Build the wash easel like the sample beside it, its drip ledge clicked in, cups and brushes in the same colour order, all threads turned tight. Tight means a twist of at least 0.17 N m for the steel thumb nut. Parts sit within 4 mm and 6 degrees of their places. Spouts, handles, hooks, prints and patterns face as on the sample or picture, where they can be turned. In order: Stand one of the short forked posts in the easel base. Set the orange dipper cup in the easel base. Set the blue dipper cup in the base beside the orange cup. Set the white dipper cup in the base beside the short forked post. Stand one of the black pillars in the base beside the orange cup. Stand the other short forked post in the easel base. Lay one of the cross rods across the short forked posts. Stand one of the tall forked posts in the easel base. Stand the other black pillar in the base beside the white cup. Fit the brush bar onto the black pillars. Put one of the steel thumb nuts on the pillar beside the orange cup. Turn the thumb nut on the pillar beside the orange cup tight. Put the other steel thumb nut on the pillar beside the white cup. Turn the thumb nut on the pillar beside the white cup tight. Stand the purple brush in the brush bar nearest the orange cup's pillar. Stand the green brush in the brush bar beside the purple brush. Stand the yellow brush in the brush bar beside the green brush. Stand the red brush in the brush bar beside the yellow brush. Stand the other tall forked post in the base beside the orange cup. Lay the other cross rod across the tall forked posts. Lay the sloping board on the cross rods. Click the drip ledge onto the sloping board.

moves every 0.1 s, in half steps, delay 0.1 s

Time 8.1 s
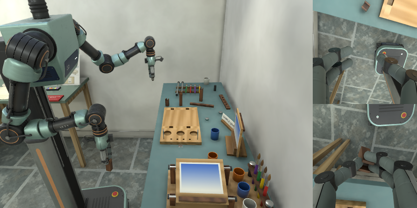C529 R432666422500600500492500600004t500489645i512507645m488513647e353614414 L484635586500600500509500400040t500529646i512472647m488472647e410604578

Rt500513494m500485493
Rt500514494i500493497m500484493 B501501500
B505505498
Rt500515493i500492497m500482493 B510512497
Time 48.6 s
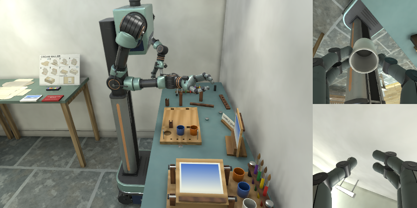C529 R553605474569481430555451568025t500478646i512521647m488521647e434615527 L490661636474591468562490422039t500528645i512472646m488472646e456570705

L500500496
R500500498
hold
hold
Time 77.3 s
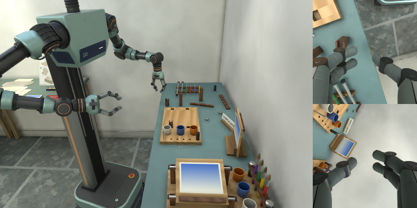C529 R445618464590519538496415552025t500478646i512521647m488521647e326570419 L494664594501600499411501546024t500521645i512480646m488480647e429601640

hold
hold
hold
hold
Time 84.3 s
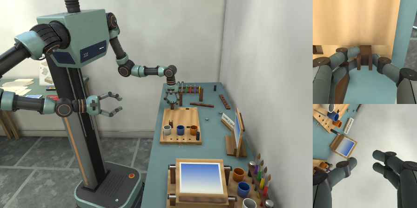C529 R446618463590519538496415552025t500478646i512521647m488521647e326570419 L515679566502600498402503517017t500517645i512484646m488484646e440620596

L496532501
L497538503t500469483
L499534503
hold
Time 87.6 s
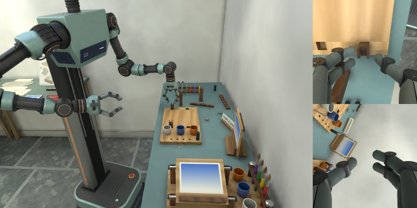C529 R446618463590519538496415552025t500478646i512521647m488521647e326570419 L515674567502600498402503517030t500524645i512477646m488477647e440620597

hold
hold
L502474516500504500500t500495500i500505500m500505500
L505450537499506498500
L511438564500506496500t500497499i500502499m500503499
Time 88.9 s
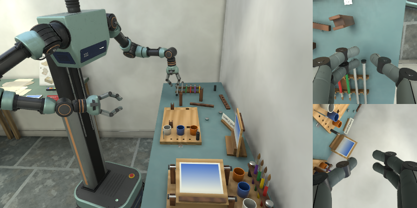C529 R446618463590519538496415552025t500478646i512521647m488521647e326570419 L522659605507600498403508524018t500518645i512483646m488483646e445597639

L518500611500498496500
L517500609500496496500
L519504608499496496500
L518516606499494496500
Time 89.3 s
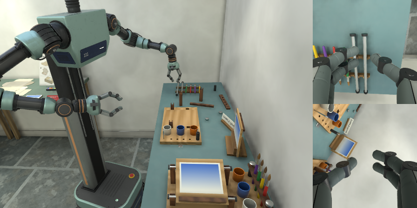C529 R446618463590519538496415552025t500478646i512521647m488521647e326570419 L526660628510599498403510522020t500519646i512482647m488482647e446581651

L517532603500494494500
L516558582500494494500
L511580558500494496500
L507582530500494496500
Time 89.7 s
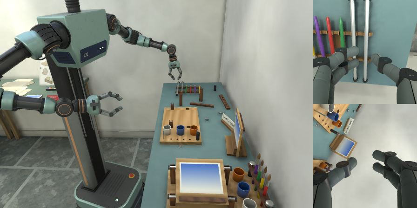C529 R446618463590519538496415552025t500478646i512521647m488521647e326570419 L530666649514599497403514518020t500519646i512482647m488482647e448581651

L506568511
L504538500
hold
L497500499
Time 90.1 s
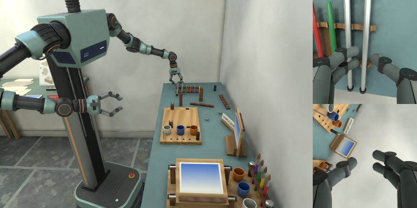C529 R446618463590519538496415552025t500478646i512521647m488521647e326570419 L532680653515599497402515516020t500519646i512482647m488482647e451592642

hold
hold
hold
hold
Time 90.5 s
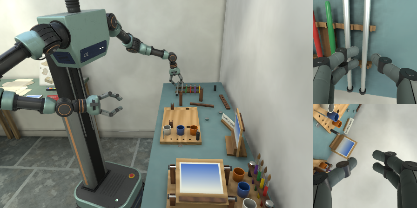C529 R446618463590519538496415552025t500478646i512521647m488521647e326570419 L532680653515599498403516516020t500519646i512482647m488482647e451592641

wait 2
L500514500
L502530499
L506540498
L506536498
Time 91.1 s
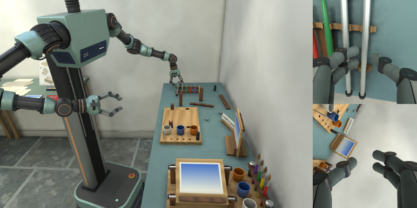C529 R446618463590519538496415552025t500478646i512521647m488521647e326570419 L532685652515599498403516516020t500519646i512482647m488482647e452594639

L501522497
L500508500500500500500
L498498501
hold
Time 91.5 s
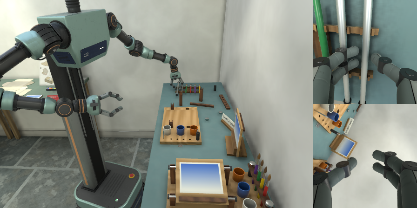C529 R446618463590519538496415552025t500478646i512521647m488521647e326570419 L533689652515599498402515516020t500519646i512482647m488482647e455596634

Lt500495500i500504500m500505500
Li500505500
Lt500495500i500505500m500506500
Lt500495500i500505500m500506500
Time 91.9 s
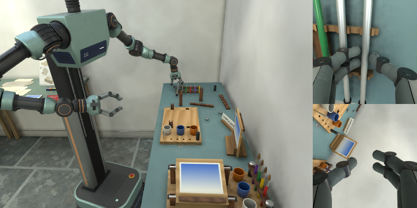C529 R446618463590519538496415552025t500478646i512521647m488521647e326570419 L533689652515599498402515516013t500515646i512485647m488485647e455596634

Lt500497500i500505500m500506500
Lt500500499i500503500m500501500
Lt500491496i500506497m500507497
Lt500483492i500511495m500513494
Lt500477489i500515493m500517492
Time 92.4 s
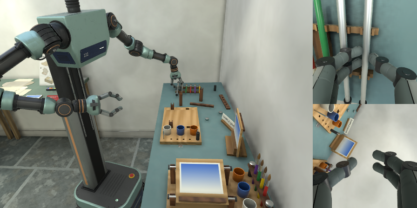C529 R446618463590519538496415552025t500478646i512521647m488521647e326570419 L533689652515599498402515516008t500514646i512489647m488489647e455596634

Li500515493
Lm500517492
Li500516493
hold
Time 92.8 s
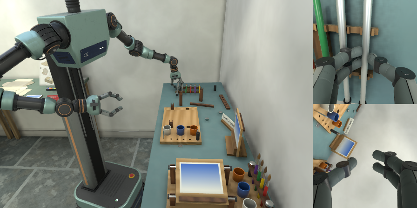C529 R446618463590519538496415552025t500478646i512521647m488521647e326570419 L533689652515599498402515516006t500512645i512489646m488489647e455596634

L497494499500502500500
L497478497502508499500
L497458491503518501500
L494444472505534502500
L491438452508548504500
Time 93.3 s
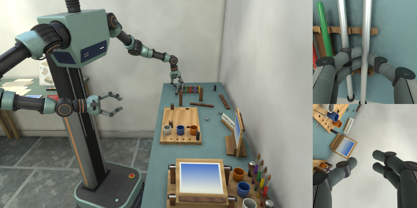C529 R446618463590519538496415552025t500478646i512521647m488521647e326570419 L533685651515599498404515522006t500512645i512489646m488489647e453595637

L485438437508556504500
L484442435506556504500
L488446438506556504500
L488448440507556506500
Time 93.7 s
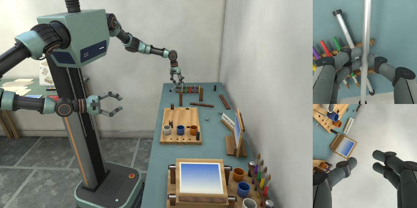C529 R446618463590519538496415552025t500478646i512521647m488521647e326570419 L531673640512599498417511555006t500512645i512489646m488489647e448590644

L488450440507556506500
L488452440504556505500
L488456440504556505500
L487460437504556505500
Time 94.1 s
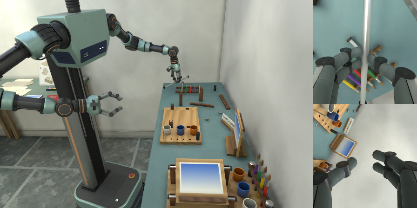C529 R446618463590519538496415552025t500478646i512521647m488521647e326570419 L529663628508600499445505583006t500512645i512489646m488489647e448589645

L486468435504554505500
L487472430502556506500
L486478428502556506500
L485484426501556504500
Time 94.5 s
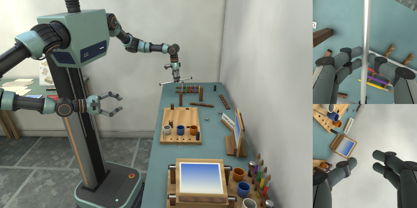C529 R446618463590519538496415552025t500478646i512521647m488521647e326570419 L526656615504600500481501598006t500512645i512489646m488489647e449592642

L484490423501556504500
L485494420500556506500
L485496420500556506500
L483498421500556506500
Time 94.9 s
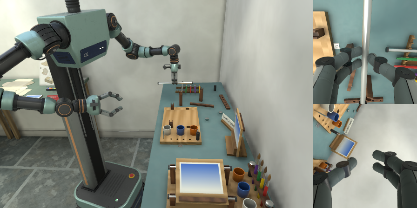C529 R446618463590519538496415552025t500478646i512521647m488521647e326570419 L523654599500600500521500598006t500512645i512489646m488489647e450602630

L483500421500556506500
L483502421500554504500
L485506418498556505500
L483510419498556505500
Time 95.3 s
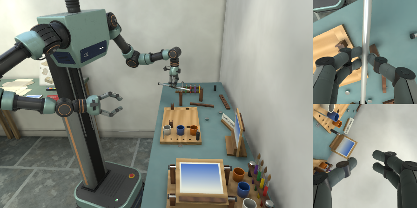C529 R446618463590519538496415552025t500478646i512521647m488521647e326570419 L521655583496600500557502582006t500512645i512489646m488489647e451612613

L483514421497556503500
L483518419497556503500
L485522420495556504500
L484526418496556508500
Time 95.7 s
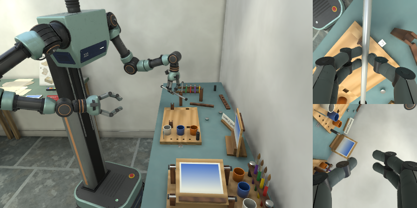C529 R446618463590519538496415552025t500478646i512521647m488521647e326570419 L517658566493600501584505554006t500512645i512489646m488489647e449617595

L484530416495556508500
L484534416495554508500
L485540420494554507500
L485544431494552507500
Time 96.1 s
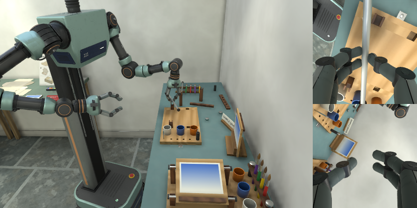C529 R446618463590519538496415552025t500478646i512521647m488521647e326570419 L514664549488599501598512517006t500512645i512489646m488489647e448618577

L490544457495538504500
L496540482496522501500
L499524498498510501500
hold
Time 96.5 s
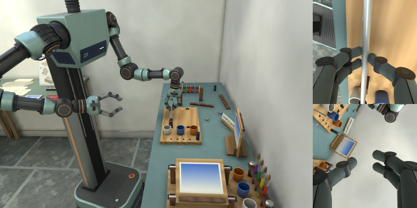C529 R446618462590519538496415552025t500478646i512521647m488521647e326570419 L512672539485599502598515491006t500512645i512489646m488489647e448616568

hold
hold
hold
hold
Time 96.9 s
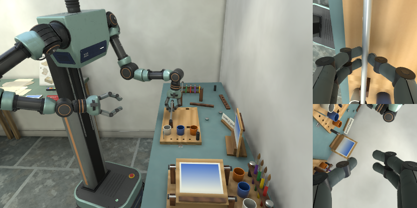C529 R446618463590519538496415552025t500478646i512521647m488521647e326570419 L512674538485599502598516488006t500512645i512489646m488489647e448616568

hold
L500500504
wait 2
L499498503
hold
L498498505
L498500505500502500500
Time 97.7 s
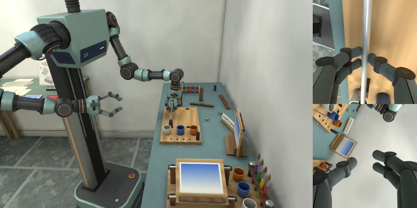C529 R446618463590519538496415552025t500478646i512521647m488521647e326570419 L512674539485599502598516488006t500512645i512489646m488489647e448616569

L498502505
hold
L499500503
L499504503
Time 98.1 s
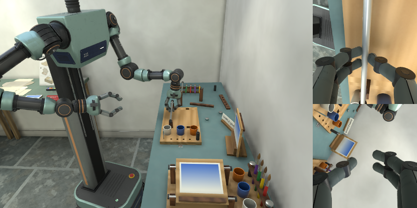C529 R446618463590519538496415552025t500478646i512521647m488521647e326570419 L512675539485599502598516487006t500512645i512489646m488489647e448616569

L499512503
L499522503
L501520502
L499512503
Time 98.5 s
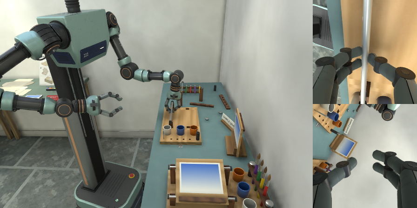C529 R446618463590519538496415552025t500478646i512521647m488521647e326570419 L512678539484599502598516487006t500512645i512489646m488489647e448616569

hold
hold
Lt500485493i500512495m500513494
Lt500495498i500504498m500505498
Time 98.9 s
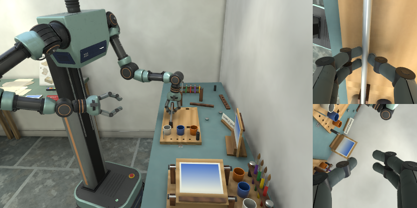C529 R446618463590519538496415552025t500478646i512521647m488521647e326570419 L512679539485599502598516487006t500512645i512489646m488489647e448616569

Lt500501500i500499500m500499500
Lt500502500i500498500m500498500
Lt500503500i500497500m500497500
Lt500504500i500496500m500496500
Lt500505500i500495500m500494500
Lt500503500m500496500
Li500498500
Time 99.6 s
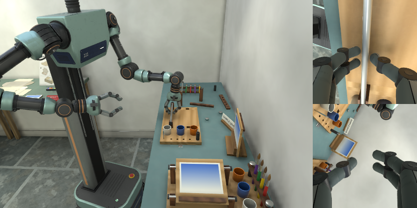C529 R446618463590519538496415552025t500478646i512521647m488521647e326570419 L512679539484599502598516487015t500517646i512485647m488485647e448616569

hold
L500496500
L503486501
L503474501
L503468501
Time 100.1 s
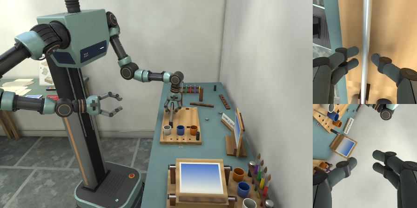C529 R446618463590519538496415552025t500478646i512521647m488521647e326570419 L512678539484599502598516487020t500519646i512482647m488482647e448616569

L503472501
L503482501
L499492503
hold
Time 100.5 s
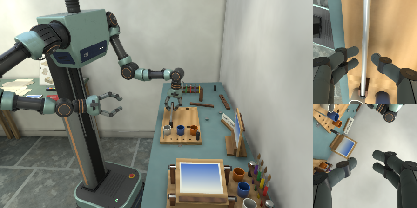C529 R446618463590519538496415552025t500478646i512521647m488521647e326570419 L513673539485599502598516487020t500519646i512482647m488482647e449616569

hold
L508490527501496497500t500504500i500496500m500496500
L520478552500492496500t500507500i500493500m500494500
L529468579500488494500t500506500i500494500
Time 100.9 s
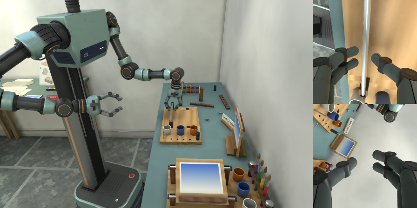C529 R446618462590519538496415552025t500478646i512521647m488521647e326570419 L514673540485599503598515488022t500520646i512481647m488481647e449616570

L532466591499488492500
L534464596501488491500
L534462596499488492500
L536460596499490492500
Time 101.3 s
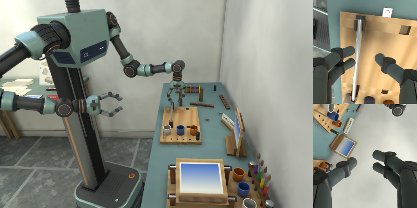C529 R446618463590519538496415552025t500478646i512521647m488521647e326570419 L519667555490599502599510495033t500525646i512476647m488476647e452617584

L535462594499492492500
L535466594499492492500
L532474593499494492500
L525498572499494492500
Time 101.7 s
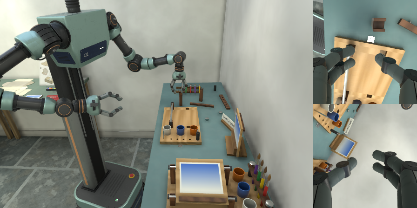C529 R446618463590519538496415552025t500478646i512521647m488521647e326570419 L527659574495600501600505502033t500526646i512475647m488476647e456613602

L514520544
L505520519
L500508506499500498500
hold
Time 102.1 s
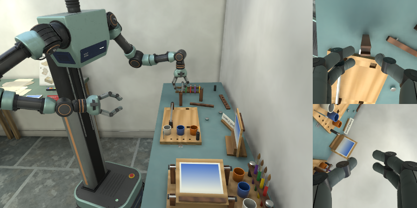C529 R446618463590519538496415552025t500478646i512521647m488521647e326570419 L532660587499600500600501505033t500526646i512475647m488476647e457610611

hold
hold
hold
L500520500500502500500
